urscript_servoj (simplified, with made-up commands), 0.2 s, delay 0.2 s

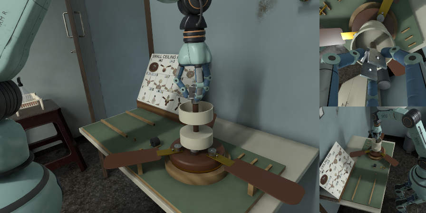R joints 41 21 89 7 63 34, 380 -335 1017, -1 0 -100, 21 -98 0, 35, tips 0 -25 146, 23 12 146, -22 12 146. Torso joints 239. Base. Camera -122 -612 1198, 72 60 -35, 61 -79 -8
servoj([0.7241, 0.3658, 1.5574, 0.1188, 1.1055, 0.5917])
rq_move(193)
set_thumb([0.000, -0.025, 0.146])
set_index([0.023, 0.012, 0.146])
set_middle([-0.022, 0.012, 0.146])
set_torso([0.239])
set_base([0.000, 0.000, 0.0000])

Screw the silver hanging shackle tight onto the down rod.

servoj([0.7258, 0.3643, 1.5591, 0.1237, 1.1037, 1.4288])
rq_move(220)
set_thumb([0.000, -0.014, 0.141])
set_index([0.007, 0.006, 0.140])
set_middle([-0.008, 0.005, 0.139])
